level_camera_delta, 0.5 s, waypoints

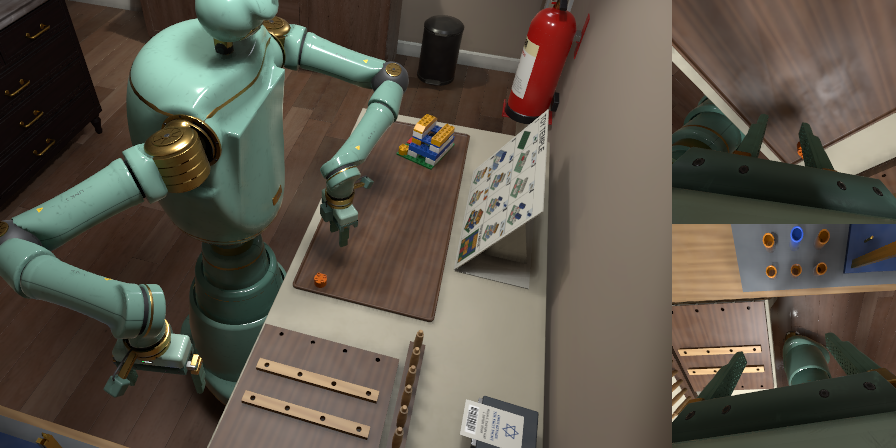R -273 865 457, 0 100 0, -99 0 11, 110. L 31 1001 938, 1 100 1, 42 1 -91, 44. Base. Camera 1091, 2 72 70, 100 -2 0

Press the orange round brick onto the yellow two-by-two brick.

R500500500500500500500 L458528414500500501500 B500500500
